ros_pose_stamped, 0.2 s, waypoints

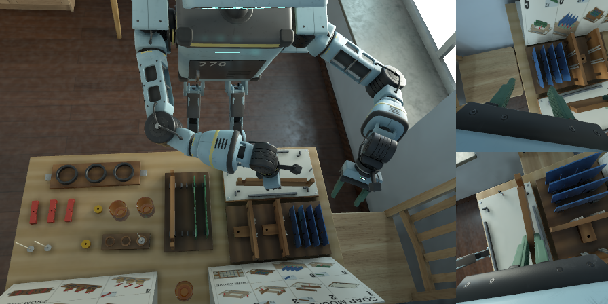R 503 144 914, -2 42 -91, 100 -7 -5, 12. L 592 346 962, 39 -18 -90, -43 -90 0, 66. Base. Camera 890 -170 1914, -44 14 -88, 10 99 11
right_pose: {position: {x: 0.5026, y: 0.1440, z: 0.9144}, orientation: {x: -0.716, y: -0.664, z: -0.139, w: 0.163}}
right_gripper: {position: 0.0116}
left_pose: {position: {x: 0.5922, y: 0.3460, z: 0.9621}, orientation: {x: 0.952, y: -0.213, z: 0.216, w: 0.047}}
left_gripper: {position: 0.0664}
base: {forward: 0.0000, left: 0.0000, turn_left: 0.000}

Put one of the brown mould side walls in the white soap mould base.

right_pose: {position: {x: 0.5046, y: 0.1517, z: 0.8898}, orientation: {x: -0.691, y: -0.689, z: -0.149, w: 0.159}}
right_gripper: {position: 0.0000}
left_pose: {position: {x: 0.5922, y: 0.3457, z: 0.9623}, orientation: {x: 0.952, y: -0.213, z: 0.216, w: 0.048}}
base: {forward: -0.0001, left: 0.0001, turn_left: 0.000}
